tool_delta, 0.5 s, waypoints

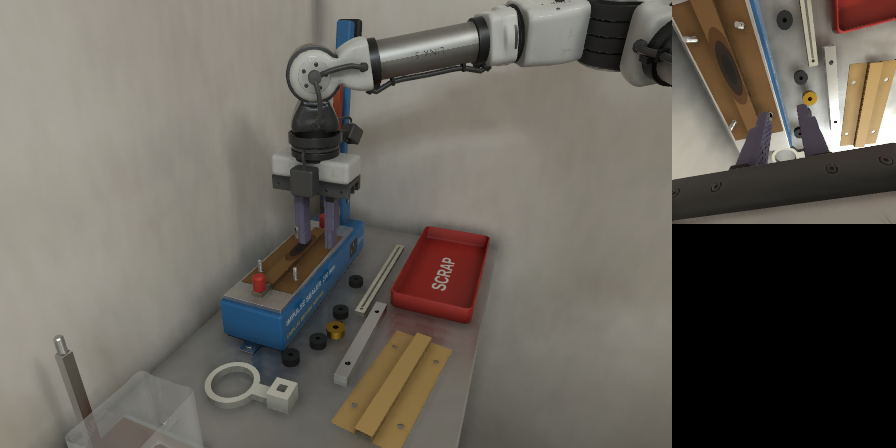R -27 290 569, 0 100 0, 92 0 -39, 30. Base. Camera 428, 0 43 90, 100 0 0

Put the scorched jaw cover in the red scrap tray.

R536443521501500500500 B500500500
